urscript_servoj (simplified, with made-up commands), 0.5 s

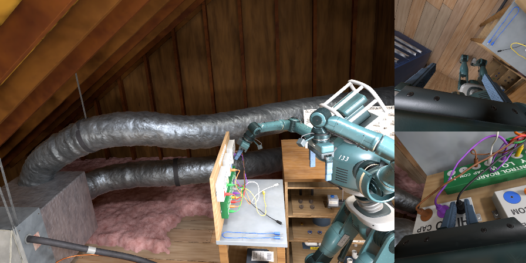R joints 122 84 -111 109 73 -75 -134, 481 -471 232, 52 -19 -84, 35 94 0, 20. L joints 160 48 -119 99 -43 110 -132, 331 250 448, 0 0 -100, 0 -100 0, 110. Torso joints 380. Base. Camera 886 1316 1038, -10 -94 -32, -98 14 -11
right: servoj([2.1331, 1.4680, -1.9434, 1.8952, 1.2742, -1.3149, -2.3383])
right: rq_move(209)
left: servoj([2.7910, 0.8335, -2.0727, 1.7262, -0.7423, 1.9182, -2.3061])
left: rq_move(0)
set_torso([0.380])
set_base([0.000, 0.000, 0.0000])

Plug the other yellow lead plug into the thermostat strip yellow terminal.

right: servoj([2.1458, 1.4760, -1.9288, 1.9240, 1.2666, -1.3563, -2.2968])
right: rq_move(198)
